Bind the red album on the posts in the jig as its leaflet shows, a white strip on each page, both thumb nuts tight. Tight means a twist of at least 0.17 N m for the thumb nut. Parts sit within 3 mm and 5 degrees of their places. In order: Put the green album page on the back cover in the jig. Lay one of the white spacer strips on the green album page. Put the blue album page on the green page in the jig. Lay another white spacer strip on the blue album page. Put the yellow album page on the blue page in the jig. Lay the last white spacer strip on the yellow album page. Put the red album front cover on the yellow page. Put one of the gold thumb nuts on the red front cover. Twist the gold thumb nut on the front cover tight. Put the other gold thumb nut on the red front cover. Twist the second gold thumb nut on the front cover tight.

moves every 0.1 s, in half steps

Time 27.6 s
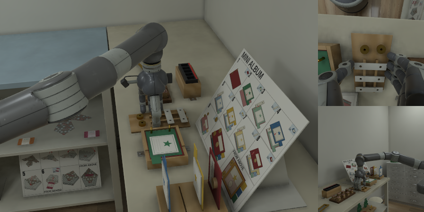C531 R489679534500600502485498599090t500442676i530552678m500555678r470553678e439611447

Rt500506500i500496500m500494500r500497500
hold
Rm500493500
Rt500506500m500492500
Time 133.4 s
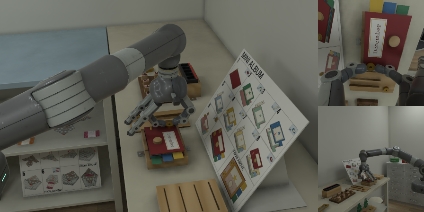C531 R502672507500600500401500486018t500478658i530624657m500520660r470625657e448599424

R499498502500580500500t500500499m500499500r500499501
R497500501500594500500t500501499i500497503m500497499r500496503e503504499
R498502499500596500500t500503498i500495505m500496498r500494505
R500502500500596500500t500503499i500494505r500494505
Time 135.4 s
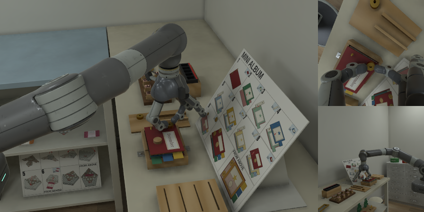C531 R502671507500600500577500564016t500479658i530613666m500518659r470615665e449601424

R500502500500466500500t500498500i500503498m500502500
R500502500500430500500t500497500m500503500e499500502
R500500500500410500500t500497500m500503500
R500500500500404500500e499500502
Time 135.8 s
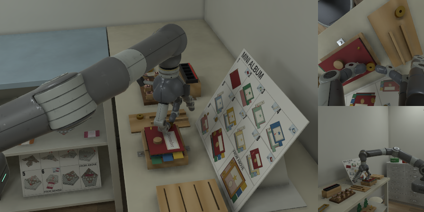C531 R502671507500600500533500594021t500476658i530616665m500521659r470615665e449600424

R498500499500404500500t500498500
R498500499500404500500t500499500i500504496m500501500r500505496e500498500
R500498500500404500500i500506495r500507494
R500500500500404500500m500501501r500508494e499498502
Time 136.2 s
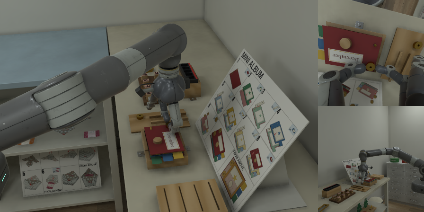C531 R502672507499600500461500592023t500475657i530618663m500522659r470620661e449599424

R500500500501406498500i500505496m500501501r500505496
R498500499501404498500i500505496r500503497e500498500
R498498499500404500500r500501499
R500500500500406500500i500503497e499498502
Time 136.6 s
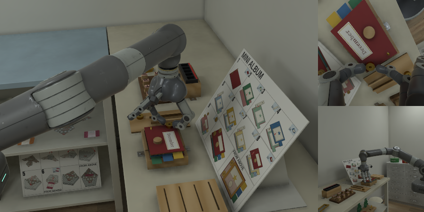C531 R502672507500600500409500542024t500475657i530622659m500522660r470624657e448599424

R501500498498406499500i500503497
R499500497498404499500e500498500
R500498500500416500500i500504496
R500500500500454500500
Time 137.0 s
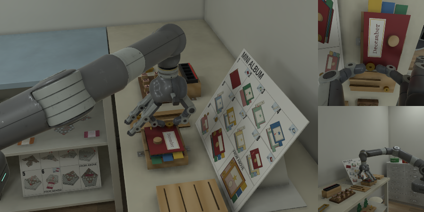C531 R502672507500600500402500479024t500475657i530622659m500522660r470624657e448598424

R500500500500486500500
hold
hold
R500500500500506500500t500505500i500503497m500495500
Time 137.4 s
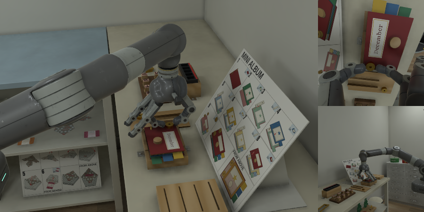C531 R502672507500600500403500477024t500475657i530622659m500522660r470624657e448598424

R500500500500514500500
R500500500500546500500m500495500e501504498
R500500500500580500500t500501499i500503497m500497498
R500500500500594500500t500501499i500501499m500496498r500496503e501504498
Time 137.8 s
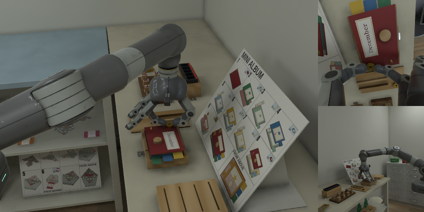C531 R502671507500600500402500520017t500478657i530621660m500518660r470624657e448598424

R500500500500596500500t500502499i500500499m500495498r500495505
R500502500500596500500t500503499i500500499r500494505e503504499
R500502500500596500500i500501499r500495504
R500502500500596500500t500504498i500502498e503506499
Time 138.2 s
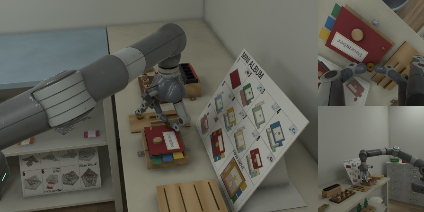C531 R502671507500600500441500581016t500478658i530616664m500518660r470617663e448599424

R500502500500596500500i500502498m500494498r500496503
R500502500500594500500t500505498i500502498r500496503e501506496
R500502500500596500500i500502498m500493497r500495503
R500502500502596501500t500506498i500503498m500492497r500495503e503506497
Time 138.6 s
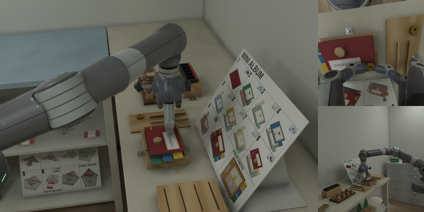C531 R502671507500600500510500599016t500478658i530613667m500518660r470612666e449600424

R500502500500594500500t500506497i500502498m500491496r500495503
R500502500500596500500t500507497i500502498m500490496r500496503e503506499
R500502500500596500500i500500499m500489495r500495503
R500502500500570500500t500508496i500501499r500494504
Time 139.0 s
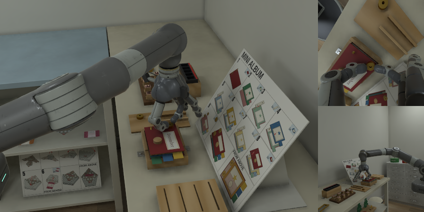C531 R502671507500600500573500569016t500478658i530609670m500518660r470607670e449600424

R500502500500530500500i500502499m500488494r500493504
Rt500509496i500502499m500487494r500493504
Ri500501499r500493503
Rt500508496m500488495r500495503
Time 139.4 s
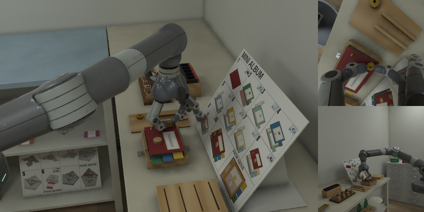C531 R502671507500600500577500563016t500478658i530608670m500518660r470598674e449600424

R500502500500498500500t500504498m500494497r500499500
R500502500500494500500t500499500i500503498m500499500r500504498
R500502500500466500500t500498500m500502500e503506497
R498502499500430500500t500497500m500503500
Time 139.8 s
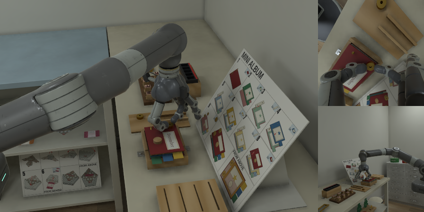C531 R502672507500600500564500577018t500477658i530607671m500519660r470601673e449601424

R498502499500410500500t500496500m500504500
R497498501500404500500m500503500e497498501
R499500502500404500500
R500500500500404500500i500508494m500502500r500509495e500500500
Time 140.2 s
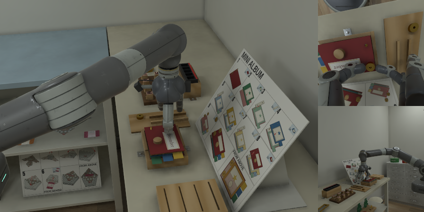C531 R502672507500600500497500600024t500474658i530607671m500522660r470602673e449600424

R500498500500404500500t500501500i500511492m500501500r500514491
R501500498500406500500t500501500i500508494r500517488
R500500500500404500500i500512490r500514490e498498499
R498498499500404500500i500509492r500509493
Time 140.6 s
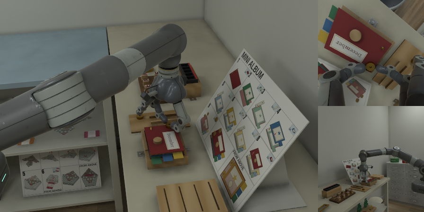C531 R502672507500600500430500572024t500475657i530619662m500523660r470621660e448599424

R498500499500404500500i500508493r500505496e499498497
R500500500501406498500
R501500498501406498500r500505496e499500496
R501498498500404500500
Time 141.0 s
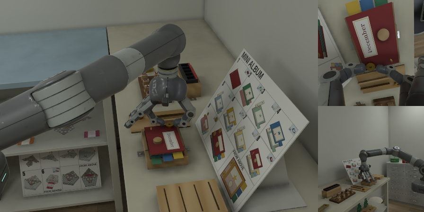C531 R502672507500600500400500506024t500475657i530624657m500523660r470623658e448599423

R501500498500416500500r500503497
R500500500500454500500
hold
hold
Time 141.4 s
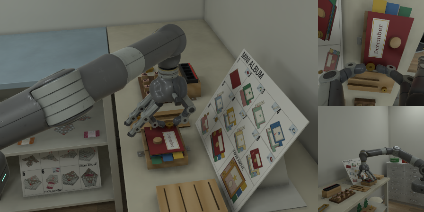C531 R502672507500600500403500476024t500475657i530624657m500523660r470625657e448598424

R500500500500504500500t500501500m500499500e503506499
R500500500500514500500t500505500m500495500e503506499
R500500500500548500500
R500498500498580499500m500495500e502502501
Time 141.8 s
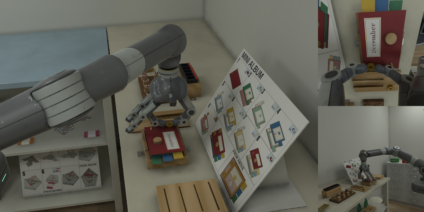C531 R502672507500600500400500502017t500478658i530624657m500519660r470625657e448598424

R499500502500594500500t500501499m500496498r500499501
R499502502500596500500i500497503m500496498r500496504
R500502500500596500500t500503499i500494505m500495498r500494505e500504500
R500500500500596500500t500503499
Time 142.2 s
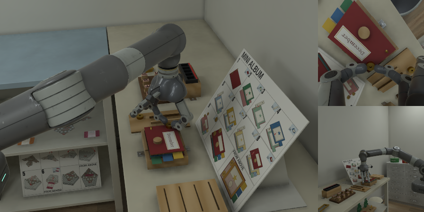C531 R502672507500600500427500569017t500478657i530620661m500518659r470620661e448599424

R500500500500596500500i500497503e503506499
R500502500500594500500t500504498i500496503m500495498r500496503
R500502500502594501500i500496503r500496503
R500502500500596500500i500497502m500494498r500495504e503506499
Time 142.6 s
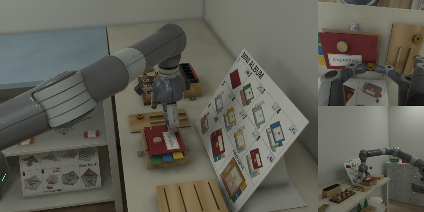C531 R502671507500600500492500600016t500478658i530616664m500518660r470616664e448599424

R500502500500596500500t500505498i500496503m500493497r500495503
R500502500502596501500i500495503m500492497r500495503
R500502500500596500500t500506497i500495504r500495503e503506499
R500502500500594500500t500507497i500495503m500491496r500496503
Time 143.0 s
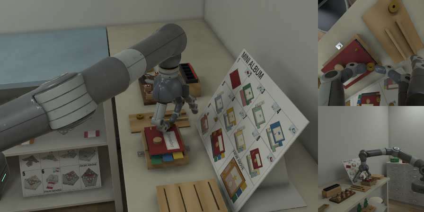C531 R502672507500600500561500579016t500478658i530611668m500518660r470610668e449600424

R500502500500570500500i500495503m500490496r500496503
R500502500500530500500t500508496m500489495r500495503
Ri500495503m500488494r500494503
Rt500509496i500494503r500494503
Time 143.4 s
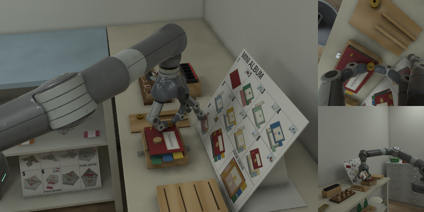C531 R502671507500600500577500563016t500478658i530605671m500518660r470604672e449600424

Ri500493504m500487494r500494503
R500502500500496500500t500504498i500499500m500494497r500499501
R500502500500492500500t500499500i500504498m500499500r500503498
R500502500500468500500t500498500m500502500e503506497
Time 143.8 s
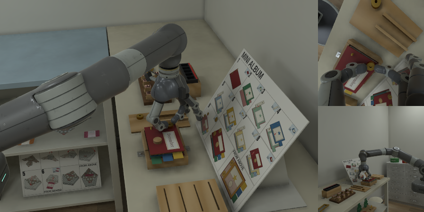C531 R502671507500600500574500567016t500478658i530604672m500518660r470602672e449600424

R500502500500432500500t500497500i500504498m500503500
R498502499500410500500t500496500m500504500e500500500
R497498501500402500500r500501500
R500500500500404500500i500504498m500502500r500504498e497496501
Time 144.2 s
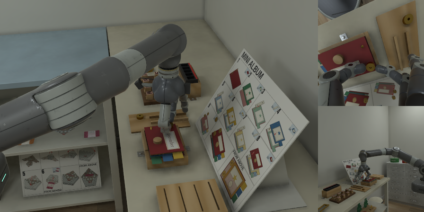C531 R502672507500600500515500599024t500475658i530606671m500522660r470605671e449600424

R500500500500404500500t500499500i500511493r500510494
R500500500500404500500t500501500i500513490m500501500r500513491e500500500
R500498500500404500500i500512491r500513491
R498500499500406500500t500501500i500509493r500510492e498498499
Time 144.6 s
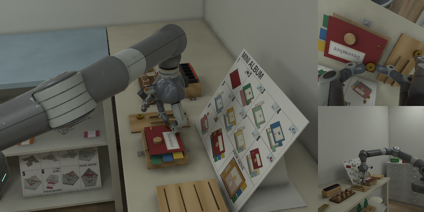C531 R502672507500600500445500583024t500475658i530621660m500523660r470619662e449599424

R498500499500406500500r500507495
R500498500500404500500i500502498e500500500
R500498500500404500500r500502498
R501500498500404500500i500502498
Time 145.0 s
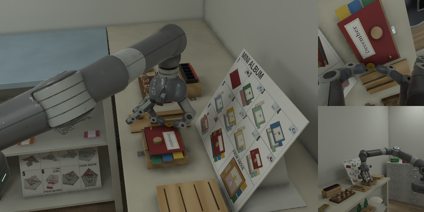C531 R502672507500600500403500525024t500475657i530622660m500523660r470624658e448599424

R501500498501404498500i500503497r500501499e499498497
R498500499501418498500
R500500500500454500500
R500498500i500504496
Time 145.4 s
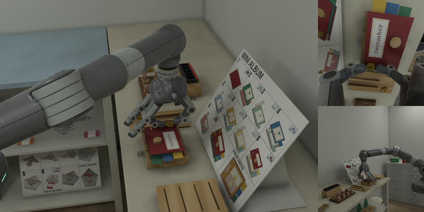C531 R502672507500600500403500476024t500475657i530622660m500523660r470625656e448598424

hold
hold
R500500500500504500500t500505500i500503497m500495500
R500500500500514500500
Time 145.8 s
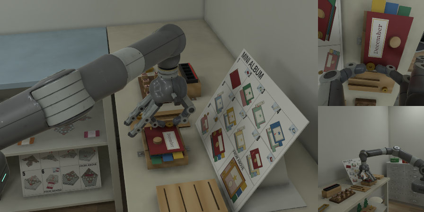C531 R502672507500600500402500479020t500477658i530622660m500521660r470625657e448598424

R500500500500546500500m500495500e503506499
R500500500500580500500t500499500i500503497m500499499r500499501
R500502500500594500500t500501499i500501499m500497498r500496503e502502501
R500502500500596500500t500502499m500496498r500494505
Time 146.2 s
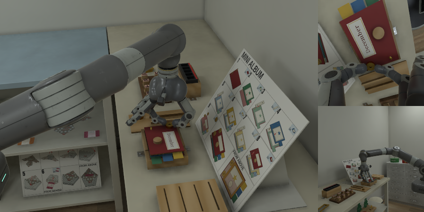C531 R502672507500600500407500537017t500478658i530620661m500518659r470622659e448599424

R500502500500596500500i500500499r500494505e503506499
R500502500500596500500
R500502500499596502500t500503499i500501499r500497503e503506499
R500502500500596500500
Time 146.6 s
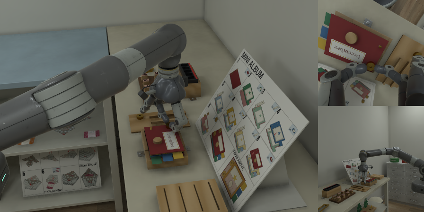C531 R502672507500600499457500590017t500478658i530616664m500518659r470618663e449599424

R500502500502594501500e501504496
R500502500502594501500r500501499
R500502500500596500500e503506499
R500502500500596500500
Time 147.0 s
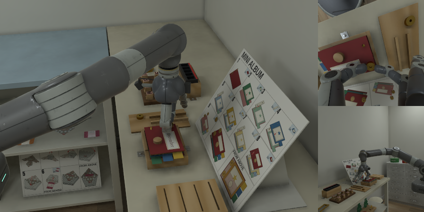C531 R502672507500600500528500596017t500478658i530616664m500518659r470618663e449600424

R500502500500596500500r500499501e503506497
R500502500500596500500
R500502500500570500500
R500502500502530501500r500501499
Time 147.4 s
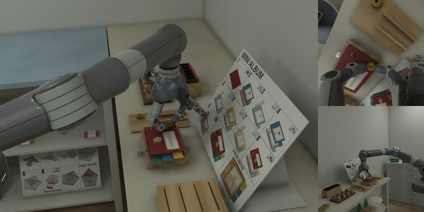C531 R502672507500600500577500564017t500478658i530616664m500518659r470617664e449600424

hold
hold
R500502500500494500500t500502499i500502498m500497499r500501499
R500502500500486500500t500501500i500501499m500499500r500500501
